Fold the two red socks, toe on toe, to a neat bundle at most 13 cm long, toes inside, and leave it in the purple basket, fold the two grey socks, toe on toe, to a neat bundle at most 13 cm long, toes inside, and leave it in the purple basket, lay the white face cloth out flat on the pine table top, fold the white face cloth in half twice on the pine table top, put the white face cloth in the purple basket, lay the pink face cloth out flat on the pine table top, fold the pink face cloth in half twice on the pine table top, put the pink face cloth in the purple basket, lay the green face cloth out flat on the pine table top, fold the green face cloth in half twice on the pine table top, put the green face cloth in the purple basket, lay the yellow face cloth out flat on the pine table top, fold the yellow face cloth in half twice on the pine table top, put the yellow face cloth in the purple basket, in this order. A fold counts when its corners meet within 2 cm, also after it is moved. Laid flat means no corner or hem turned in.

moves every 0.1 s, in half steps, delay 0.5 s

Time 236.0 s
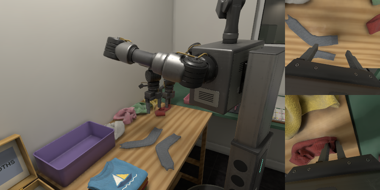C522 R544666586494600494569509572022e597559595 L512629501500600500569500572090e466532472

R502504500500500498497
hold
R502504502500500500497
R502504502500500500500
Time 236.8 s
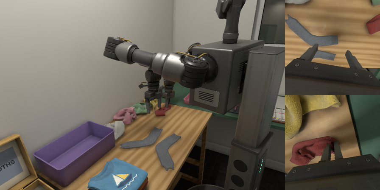C522 R543666586494600494569509572012e597559595 L512629501500600500569500572090e466532472

hold
R502504500500500498507
hold
R500500500502500498500
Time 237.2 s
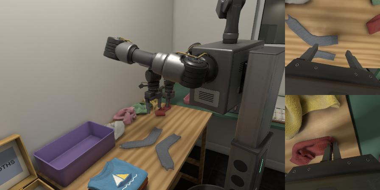C522 R543666586493600494569509572006e597559595 L512629501500600500569500572090e466532472

R500492500504500496500
R500484498506500494500
R498476498506500494500
R496472496506500494500
R496470496506500494500
R494472492506500494500
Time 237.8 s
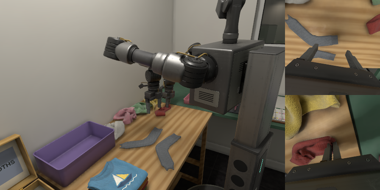C522 R543666586494600494569509572006e597559595 L512629501500600500569500572090e466532472

R492474492506498492500
R488472490506498492500
R486472488508498492500
R489474486508498492500
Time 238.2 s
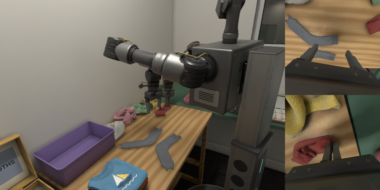C522 R543662586498600498569503572006e594556594 L512629501500600500569500572090e466532472

R487474486508496492500
R488478488506496492500
R490482490506498492500
R494488494506498494500
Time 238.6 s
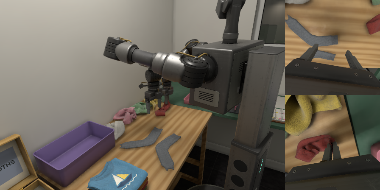C522 R541656584502600502569497573006e590552591 L512629501500600500569500572090e466532472

R498492498
hold
hold
hold
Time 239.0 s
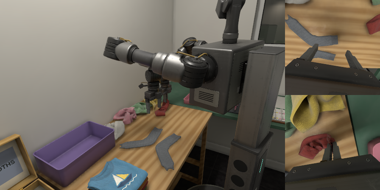C522 R539651582507599507567490574006e584548587 L512629501500600500569500572090e466532472

R496498494502496498500
R492494488506490496500
R487490482508488494500
R485488477508488494500
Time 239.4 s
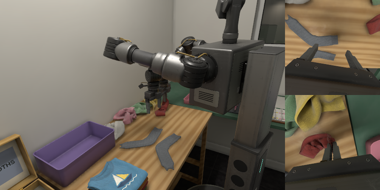C522 R538650581510599510566486574006e581547585 L512629501500600500569500572090e466532472

R485488475506488494500
R485488475506486494500
R483488475508486494500
R483490475508488496500
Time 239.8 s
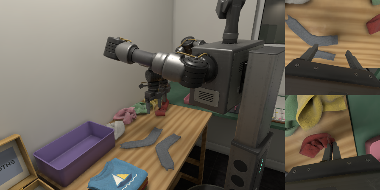C522 R538649580510599512564484575006e579546583 L512629501500600500569500572090e466532472

R485496475508486496500e471490465
R489502478508486496500
R491506478508484496500
R493508478508484496500
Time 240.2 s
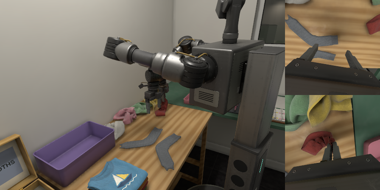C522 R535647576513598517557479579006e574545578 L512629501500600500569500572090e466532472

R493510478508484496500
R493510476508484496500
R493510478508486496500
R495512478508486496500
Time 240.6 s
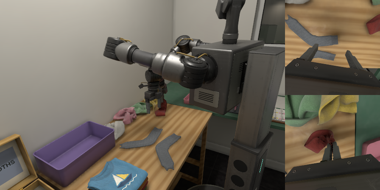C522 R531646571513596524548472583006e568543571 L512629501500600500569500572090e466532472

R495514482506488496500
R497516482504492498500
R497520484504494498500
R497522486
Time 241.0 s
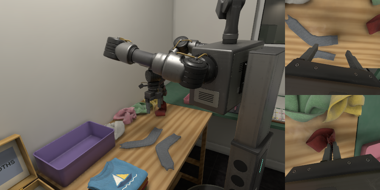C522 R530648566513594531538466586006e563544565 L512629501500600500569500572090e466532472

R497522486504494498500
R497520486504494500500
R496518488504494500500
R498514492504496500500e496518490
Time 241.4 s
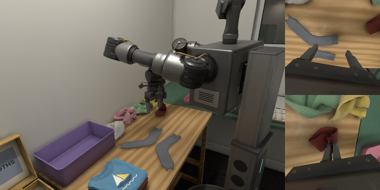C522 R529651562512592536530462587006e560547560 L512629501500600500569500572090e466532472

R500508496e498514496
Re500506500
hold
hold
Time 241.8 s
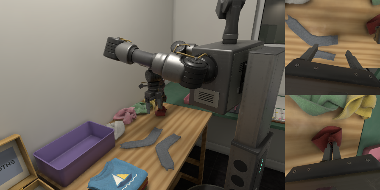C522 R528655560512591539527459587006e558551556 L512629501500600500569500572090e466532472

hold
R498506498492500502500
R498512496482500503500
R500516496478500505500e528512549
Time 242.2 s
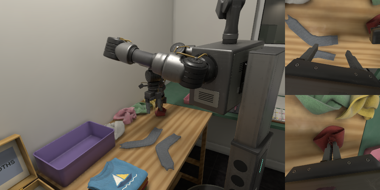C522 R528657558511591541525458587006e557553555 L512629501500600500569500572090e466532472

R500516498476498507510e536522559
R500510496474500507508
R498504496472500509521
R498500492472500509500
R498498492472500509500
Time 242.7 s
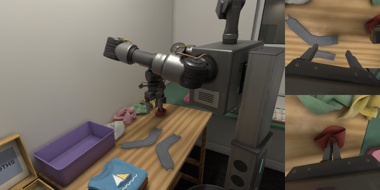C522 R527658558510593536526462589006e558553557 L512629501500600500569500572090e466532472

R496498490474500507500
R497500484478500505500
R495500478482500505500
R493500474484500505500
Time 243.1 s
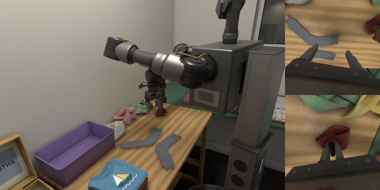C522 R527660557506598520527479594015e565556568 L512629501500600500569500572090e466532472

R493500474484500505500
R493500472482500505503
R493500474482500505500
R493498476484500505505
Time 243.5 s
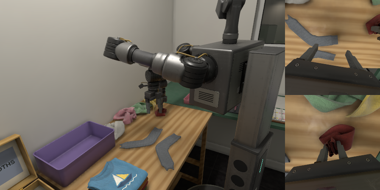C522 R527660555501600503527497596028e572557576 L512629501500600500569500572090e466532472

R495492482490500502500
R496484488494500500504
R496476492
R498472494500500500503
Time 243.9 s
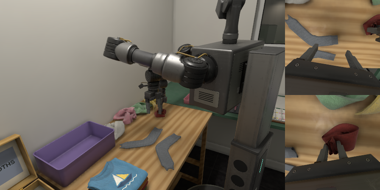C522 R525660550497600491527509596028e575559579 L512629501500600500569500572090e466532472

R500474494
R500480496
R500488498
hold
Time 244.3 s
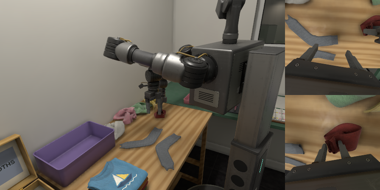C522 R524658546495598483527517595037e576559580 L512629501500600500569500572090e466532472

hold
hold
hold
R506486504506508498510
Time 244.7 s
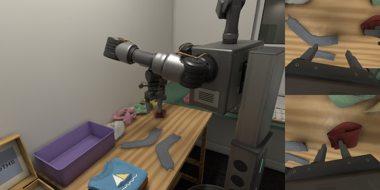C522 R524654545495598483527517595040e576556580 L512629501500600500569500572090e466532472

R514470511512516496520
R521456517516522495500
R527450521516522493522
R529448523516522493500
R533450525514524495505
R541460528510528496500
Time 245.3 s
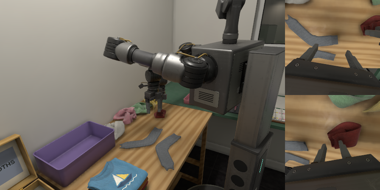C522 R524652545496599484528516594040e576555580 L512629501500600500569500572090e466532472

R551468534504534496505
R559474540500536498500
R564474546500538500505e564476544
R570476549500538500500
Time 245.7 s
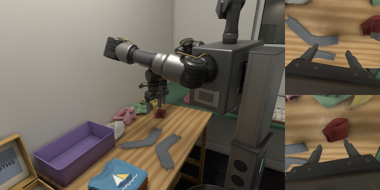C522 R529643549498600496543505590070e577547581 L512629501500600500569500572090e466532472

R574476549500538498505e575472543
R574476549498538498500e577474539
R570478547500538500505
R566480544500538500500
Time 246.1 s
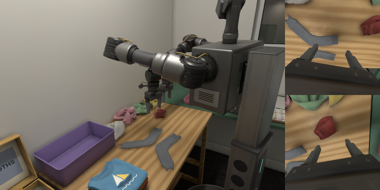C522 R538636555500600500561500579080e584542587 L512629501501600500569500572090e466532472

R561482540500538498505
R551484534500538498500
R541488528500536500500e548482512
R525494515500524500500
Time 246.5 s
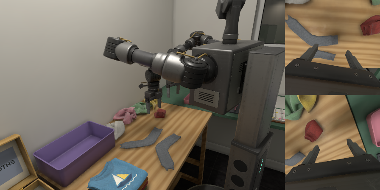C522 R552631565500600500580500560090e599537595 L512629501500600500569500572090e466532472

hold
R500500500
hold
hold
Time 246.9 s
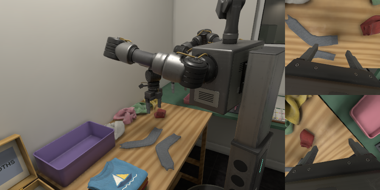C522 R564628573500600500593500538100e613535601 L512629501500600500569500572090e466532472

R506498500 L504502512500514502503
R510496502 L507504526500526502505
R514496507 L513508540500534500500
R516496509 L512510548500534500506
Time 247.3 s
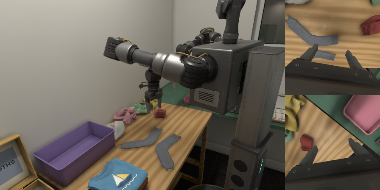C522 R567627575499600500596500528100e617533601 L512629501500600500569500572090e466532472

R518494509 L514514555500536500500
R520494507 L516514561500536500500
R522494507 L518514565500536500500
R524492509 L520514569500534500505
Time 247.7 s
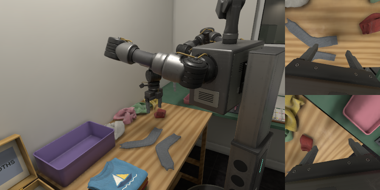C522 R568626575500600500596500528100e617533602 L512630503500600500575500566090e467532474

R526492511 L519516571500534500500
R526492511 L519516573502534500500e542506546
R524494509 L517516573502536500500e546504546
R524492509 L517514571502534500504
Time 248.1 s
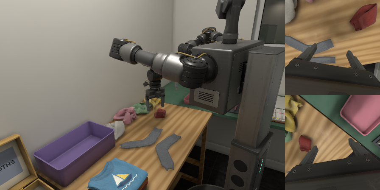C522 R571626577500600500596500528100e621532602 L515632514500600500589500546096e472535482

R522492509 L518514567500534500500
R522494509 L516514563500534500500
R520494509 L516514559502536500500
R518494507 L514512553502536500505
